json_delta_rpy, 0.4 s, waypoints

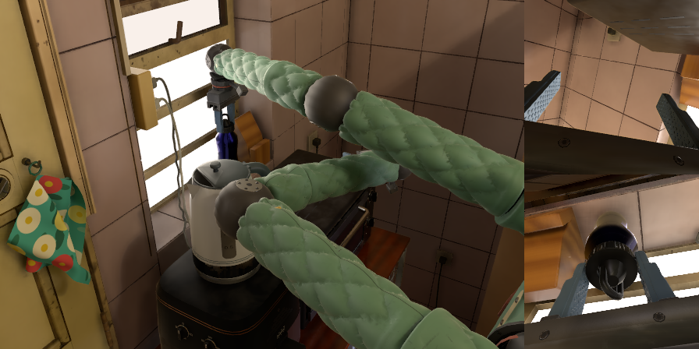R 1064 -317 190, 0 0 -100, -14 99 0, 52. L 670 -491 134, 72 -60 -34, 64 77 0, 110. Camera 109 688 800, 55 -67 -50, -79 -62 -3

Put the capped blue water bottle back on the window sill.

{"right": {"position": {"x": 1.8, "y": -1.4, "z": -3.2}, "rotation": {"roll": 0.1, "pitch": 0.1, "yaw": 0.0}, "grip": 0.39}, "left": {"position": {"x": 1.3, "y": -1.2, "z": -1.4}, "rotation": {"roll": 0.0, "pitch": 0.1, "yaw": 0.0}}}
